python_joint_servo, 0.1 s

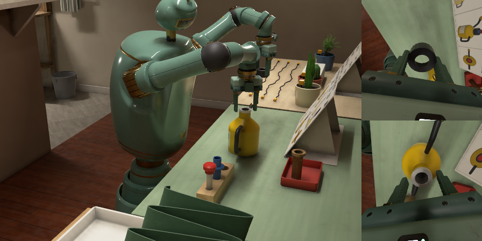R joints 126 13 -102 107 -97 93 -58, 415 3 179, 0 1 -100, 87 50 1, 64. L joints 153 59 -120 121 154 -111 148, 410 276 254, 0 2 -100, 84 -55 -1, 54. Torso joints 238. Base. Camera 800 -1543 743, -36 86 -36, 92 39 -1
right.servo_j([2.205, 0.222, -1.772, 1.864, -1.692, 1.620, -1.014])
right.gripper.move(0.064)
left.servo_j([2.664, 1.023, -2.100, 2.110, 2.680, -1.937, 2.588])
left.gripper.move(0.054)
torso.move(0.238)
base.move(0.000, 0.000, 0.000)

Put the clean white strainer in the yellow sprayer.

right.servo_j([2.208, 0.221, -1.770, 1.863, -1.690, 1.623, -1.015])
left.gripper.move(0.043)
